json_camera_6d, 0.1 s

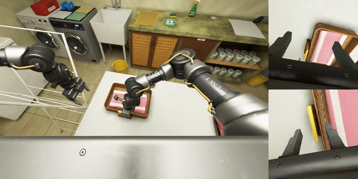R -65 150 682, -25 46 85, 24 -82 51, 51. L -304 43 597, 13 55 83, 20 -83 52, 90. Base. Head 0 58. Camera 791, 0 -53 -85
{"right": {"position": [-0.065, 0.150, 0.682], "rotation": [-0.938, -0.332, -0.098, 0.238, -0.824, 0.514], "gripper": 0.051}, "left": {"position": [-0.304, 0.043, 0.597], "rotation": [-0.969, -0.099, 0.224, 0.205, -0.831, 0.517], "gripper": 0.090}, "base": [0.000, 0.000, 0.000], "head": [-0.001, 1.012]}

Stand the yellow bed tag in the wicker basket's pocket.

{"right": {"position": [-0.052, 0.135, 0.658], "rotation": [-0.938, -0.332, -0.098, 0.238, -0.824, 0.514], "gripper": 0.060}, "left": {"position": [-0.304, 0.043, 0.597], "rotation": [-0.969, -0.100, 0.224, 0.205, -0.831, 0.517], "gripper": 0.090}, "base": [0.000, 0.000, 0.000], "head": [-0.001, 1.012]}
